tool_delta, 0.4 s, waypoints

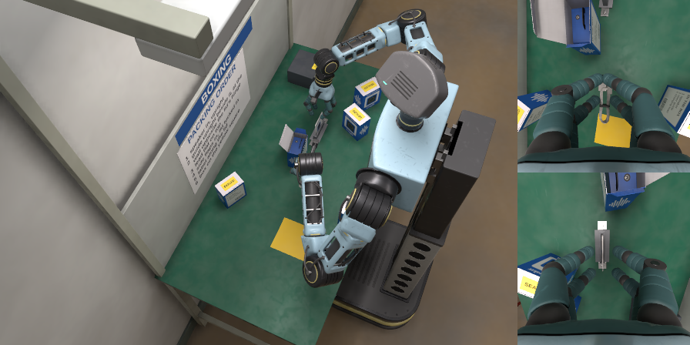R 96 1559 1080, -10 97 -20, -90 0 43, 24, tips 19 -20 131, 19 20 131, -19 20 131, -19 -20 131. L 37 1524 820, -4 92 40, 94 17 -30, 0, tips 19 5 131, 19 -8 131, -19 -13 131, -19 17 131. Base. Camera 1690, -7 88 47, 100 8 0

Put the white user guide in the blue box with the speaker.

R495498533500500501488t500505500i500495500m500495500r500505500 L500500500500500500500t500498499i500504498m500506498r500493498 B500500500
